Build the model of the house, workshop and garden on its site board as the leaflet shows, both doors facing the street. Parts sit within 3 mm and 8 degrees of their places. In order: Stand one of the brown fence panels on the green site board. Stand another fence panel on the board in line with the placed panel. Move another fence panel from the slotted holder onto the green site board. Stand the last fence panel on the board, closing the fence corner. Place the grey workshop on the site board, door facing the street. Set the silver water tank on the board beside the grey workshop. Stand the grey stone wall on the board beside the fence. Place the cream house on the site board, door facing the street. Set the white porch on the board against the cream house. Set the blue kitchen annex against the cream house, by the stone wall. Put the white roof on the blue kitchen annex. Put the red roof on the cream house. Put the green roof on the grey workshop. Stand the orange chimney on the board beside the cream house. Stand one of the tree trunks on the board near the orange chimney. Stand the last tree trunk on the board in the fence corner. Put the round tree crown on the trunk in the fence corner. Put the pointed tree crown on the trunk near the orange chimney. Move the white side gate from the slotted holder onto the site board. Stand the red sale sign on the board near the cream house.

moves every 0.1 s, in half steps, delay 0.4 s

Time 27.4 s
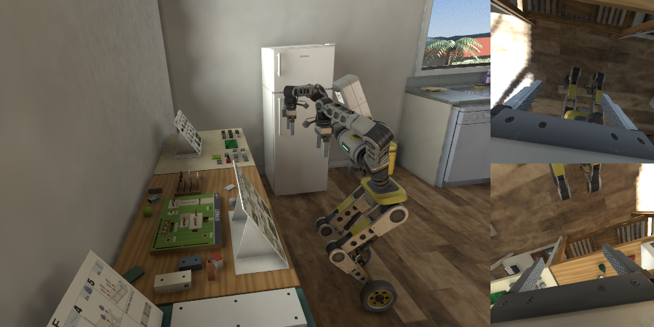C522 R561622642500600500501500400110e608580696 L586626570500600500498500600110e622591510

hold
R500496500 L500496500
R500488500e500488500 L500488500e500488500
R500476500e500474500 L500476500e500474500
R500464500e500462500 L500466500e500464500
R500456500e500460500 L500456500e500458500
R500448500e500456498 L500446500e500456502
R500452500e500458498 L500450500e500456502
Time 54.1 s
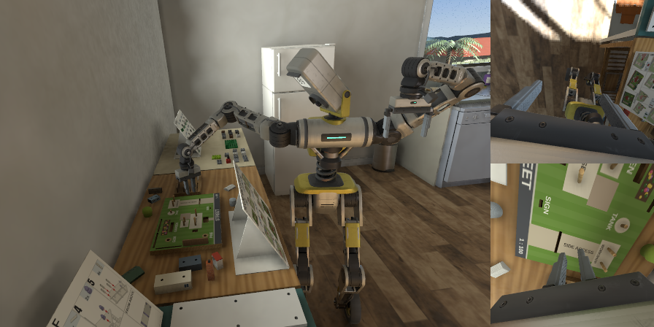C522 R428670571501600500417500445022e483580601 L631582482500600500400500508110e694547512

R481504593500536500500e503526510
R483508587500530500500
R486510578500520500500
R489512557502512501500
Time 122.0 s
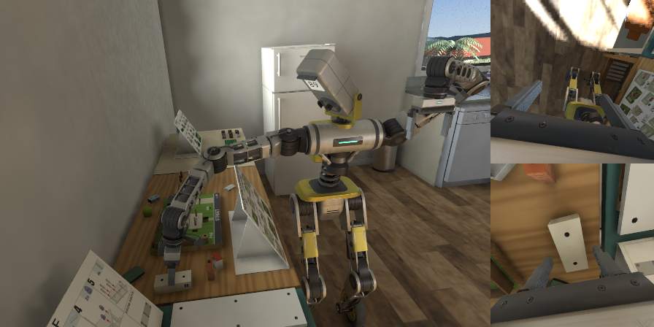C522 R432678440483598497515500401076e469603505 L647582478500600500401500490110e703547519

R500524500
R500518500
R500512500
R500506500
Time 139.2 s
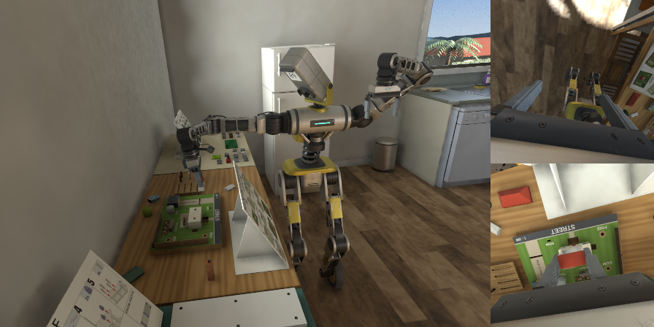C522 R450639529517598501510500400043e459595597 L640582547500600500401500490110e696547588

R500508500e500510500 L500508500e500510500
R500524500e500524500 L500524500e500524500
R500540500e500536500 L500540500e500538500
R500550500e499542502 L500550500e503546499
R500554500e499544502 L500554500e503548499
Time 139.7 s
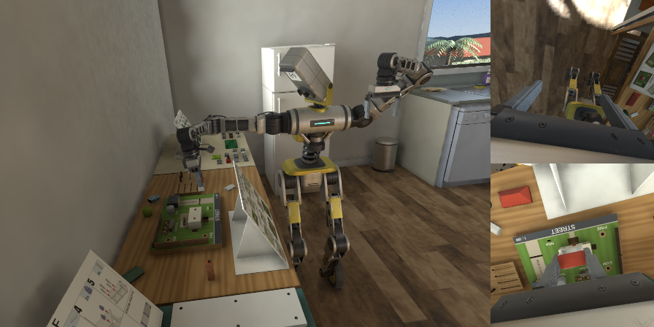C522 R450639529517598501510499400043e459595597 L640582547500600500401500490110e696547588

R500548500e500544500 L500548500e503544499
R500540500e500540500 L500540500e500540500
R500538500e500540500 L500538500e500540500
R500536500e500542500 L500536500e499540502
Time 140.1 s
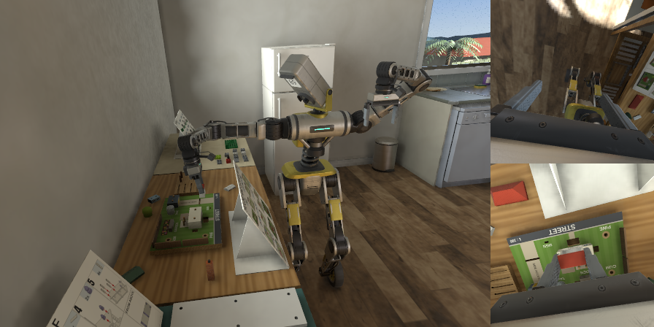C522 R450648529517598501510500400043e459602598 L640592547500600500401500490110e696554588

R500526500e499542497 L500526500e496536502
hold
L500502500
hold
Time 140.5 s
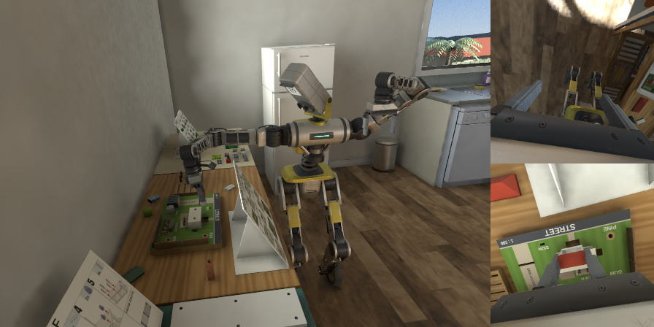C522 R450658529517598501510500400043e459611598 L640601547500600500401500490110e696563588

hold
hold
R499518502
R500532504
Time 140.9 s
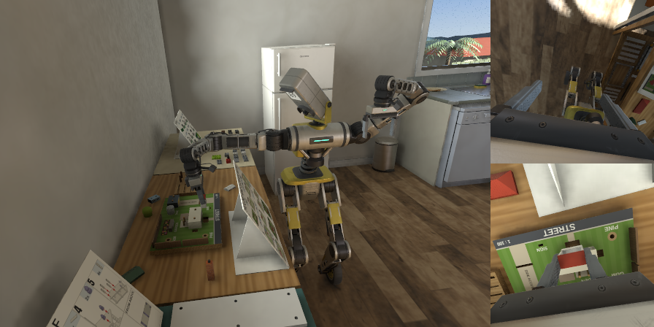C522 R450660529517599501510499400043e459617597 L640603547500600500401500490110e696568588

R500534504
R499528502
R500518500
hold
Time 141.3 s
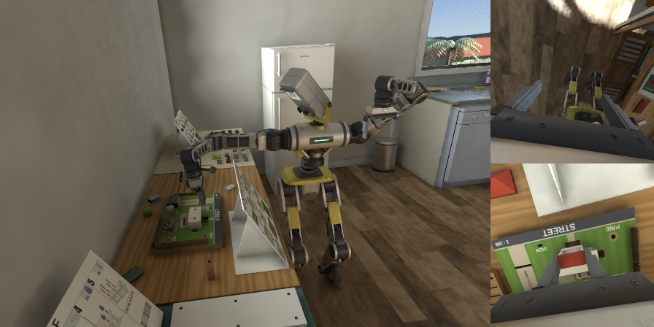C522 R450662529517598501510500400043e459616598 L640603547500600500401500490110e696568588

hold
hold
hold
hold
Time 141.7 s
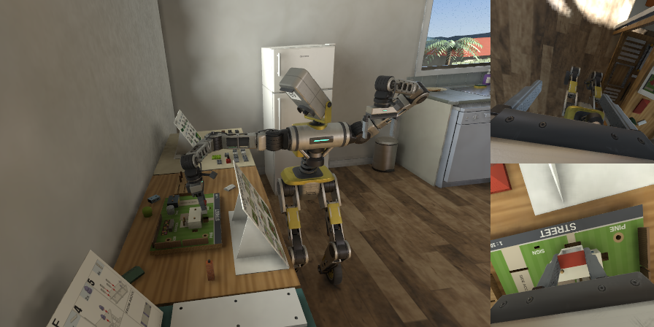C522 R450667530517598501510500400043e459616599 L640603547500600500401500490110e696568588

R501498498
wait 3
R500516500
R500532500
R500538500
R500536500
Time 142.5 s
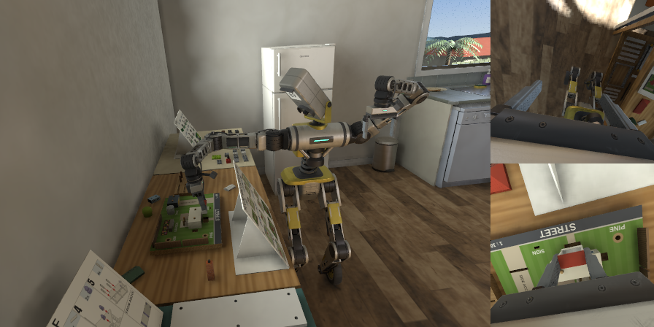C522 R450667529517598501510499400043e459616599 L640603547500600500401500490110e696568588

R500530500
R500522500
R500516500
R500512500
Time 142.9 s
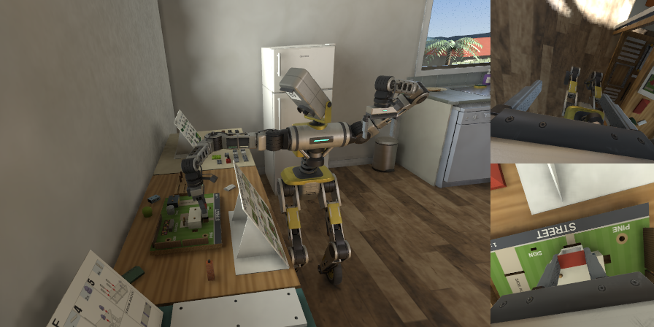C522 R450673529517598501510500400043e459616598 L640603547500600500401500490110e696568588

R498512499
R500510500
R500510500
R500508500
